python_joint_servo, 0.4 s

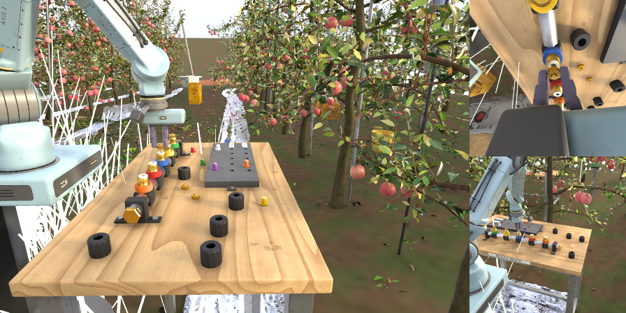R joints 45 33 51 128 -55 44 -66, 441 -38 955, 0 0 -100, 100 4 0, 18. Torso joints 546. Camera 638 -800 1155, 1 95 -30, 100 -1 0
arm.servo_j([0.793, 0.573, 0.889, 2.242, -0.954, 0.768, -1.160])
arm.gripper.move(0.018)
torso.move(0.546)

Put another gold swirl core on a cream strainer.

arm.servo_j([0.783, 0.580, 0.877, 2.245, -0.965, 0.756, -1.145])
arm.gripper.move(0.008)
